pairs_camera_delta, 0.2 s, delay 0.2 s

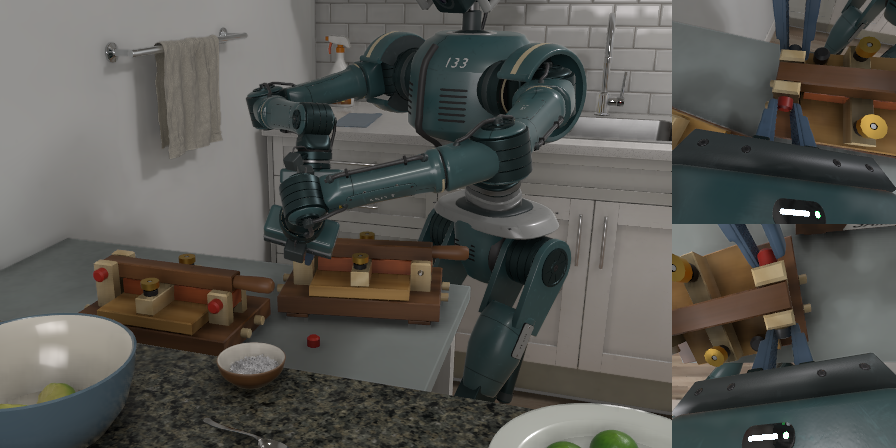R -44 21 1348, -2 100 6, -99 -3 15, 20. L -60 53 1256, -6 42 91, 96 27 -6, 19. Base. Camera 543, -1 -95 -31

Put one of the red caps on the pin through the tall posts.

R: position x=+0 y=-1 z=+2 grip=-5 | L: position x=+0 y=-1 z=-1 rotation rx=-0.1 ry=+0.1 rz=-0.1 grip=-18 | base forward=+0 left=+0 turn_left=+0.0
